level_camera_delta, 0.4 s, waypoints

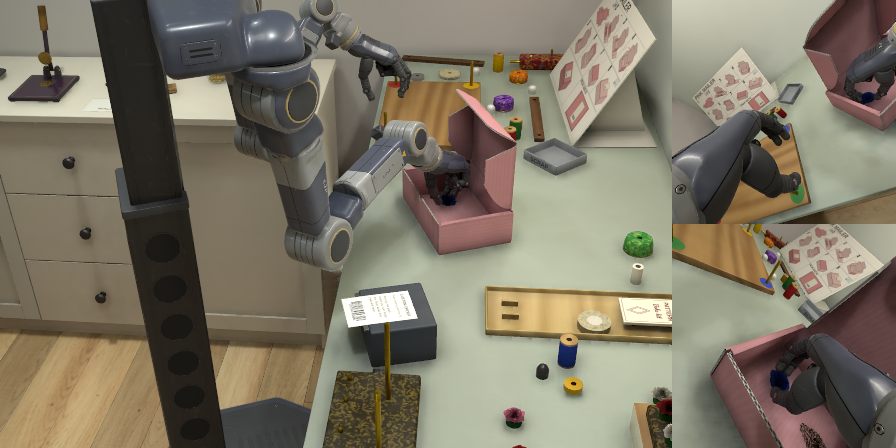R 187 953 1591, 9 99 8, 71 -12 69, 23, tips 16 27 124, 24 65 125, 6 66 126, -10 41 65, -22 39 58. L 75 806 1794, 14 99 0, -99 14 3, 50, tips 15 -14 124, 24 -79 125, 6 -79 126, -10 -40 66, -22 -39 60. Base. Camera 978, -2 54 84, 100 4 0

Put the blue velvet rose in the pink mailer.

R500502499500501500519t499491500i500510500m500509499r500500499l501500501 L500500500499500500499t500499500i500500500r500500500l500500499 B500500500
